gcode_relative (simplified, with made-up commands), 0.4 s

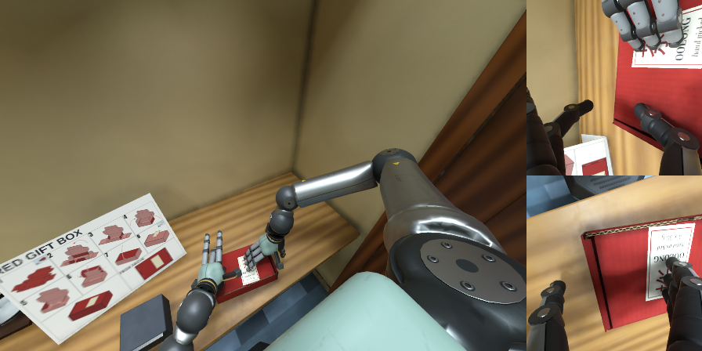R 394 -219 846, 6 20 -98, 23 95 21, 126, tips 0 -75 145, 23 73 147, 0 73 147, -23 73 147. L 452 -65 888, 65 -42 -63, -65 13 -75, 53, tips 0 35 145, 23 -102 129, 0 -35 147, -23 -101 131. Base. Camera 125 -45 1550, 64 -39 -66, -52 -86 0

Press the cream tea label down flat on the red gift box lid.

T1 G91 G1 X0.2 Y-0.6 Z-2.3
T2 G91 G1 X-0.1 Y-0.3 Z-2.2 A0.0 B0.0 C0.0 S56.4
T2 M100 (thumb) 0.0 1.7 0.1
